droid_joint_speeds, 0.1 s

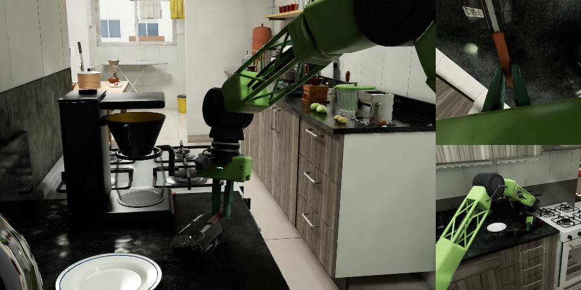R joints 12 44 78 10 64 -126, 956 -146 35, -6 17 -98, 94 34 0, 15. Torso joints 541. Base. Camera 323 553 428, 66 -72 -24, -74 -68 0

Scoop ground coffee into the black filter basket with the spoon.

[0.04, 0.03, -0.06, -0.01, 0.04, -0.03, 1.00, 0.000, 0.000, 0.000, 0.00]
